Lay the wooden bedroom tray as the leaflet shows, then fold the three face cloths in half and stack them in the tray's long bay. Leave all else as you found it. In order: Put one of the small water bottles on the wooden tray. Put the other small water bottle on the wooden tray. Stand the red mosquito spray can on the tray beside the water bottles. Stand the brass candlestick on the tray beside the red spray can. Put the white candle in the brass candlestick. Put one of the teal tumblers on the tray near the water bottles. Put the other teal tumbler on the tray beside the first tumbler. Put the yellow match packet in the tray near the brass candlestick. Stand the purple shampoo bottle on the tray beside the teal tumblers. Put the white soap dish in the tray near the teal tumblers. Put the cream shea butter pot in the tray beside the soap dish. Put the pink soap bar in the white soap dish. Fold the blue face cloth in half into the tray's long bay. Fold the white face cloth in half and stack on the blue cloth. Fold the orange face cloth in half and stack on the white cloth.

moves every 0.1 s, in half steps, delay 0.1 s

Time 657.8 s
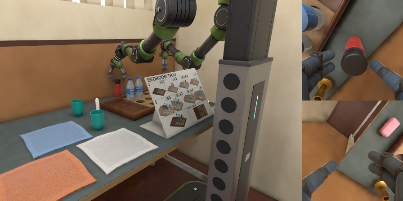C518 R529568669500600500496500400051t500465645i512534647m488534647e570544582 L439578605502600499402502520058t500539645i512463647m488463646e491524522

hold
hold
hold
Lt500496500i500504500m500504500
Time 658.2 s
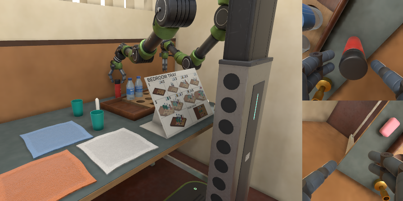C518 R529568669500600500496500400051t500465645i512534647m488534647e570544582 L439580605502600499402502520059t500539645i512463647m488463646e491524522

Lt500495500i500505500m500505500
Lt500495500
Lt500495500i500505500m500505500
Lt500495500i500505500m500505500
Lt500495500i500505500m500505500
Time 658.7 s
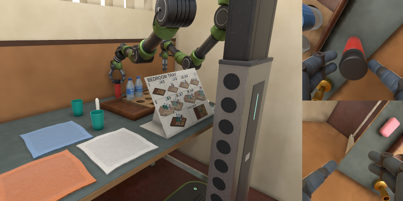C518 R529568669500600500496500400051t500465645i512534647m488534647e570544582 L439580605502600499402502520046t500532645i512469647m488469646e491524522

Lt500495500i500505500m500505500
Lt500495500i500505500m500505500
Lt500495500i500505500m500505500
Lt500501500i500501500m500505500
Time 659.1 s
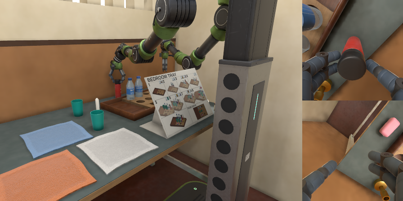C518 R529568669500600500496500400051t500465645i512534647m488534647e570544582 L439580605502600499402502520037t500528646i512473647m488474647e491524522

Lt500496499i500503499m500502499
Lt500490497i500507498m500506498
Lt500487496i500508498m500506498
hold
